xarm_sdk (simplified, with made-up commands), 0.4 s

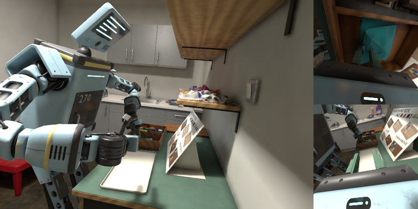R 407 -229 1021, -9 98 -17, 100 9 1, 39. L 306 271 837, 32 0 -95, 94 -11 32, 22. Base. Camera 613 -847 1259, -17 97 -15, 98 18 9
right.set_servo_cartesian([406.8, -228.8, 1020.5, 176.1, -80.2, 98.9])
right.set_gripper_position(301)
left.set_servo_cartesian([305.9, 270.8, 836.8, 161.6, -1.9, 84.3])
left.set_gripper_position(168)
base.move(0.0, 0.0, 0.0)

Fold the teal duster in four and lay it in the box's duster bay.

right.set_servo_cartesian([406.8, -228.9, 1020.4, 176.2, -80.2, 98.8])
left.set_servo_cartesian([301.8, 271.2, 837.6, 161.6, -2.0, 84.3])
base.move(0.1, -0.2, 0.0)
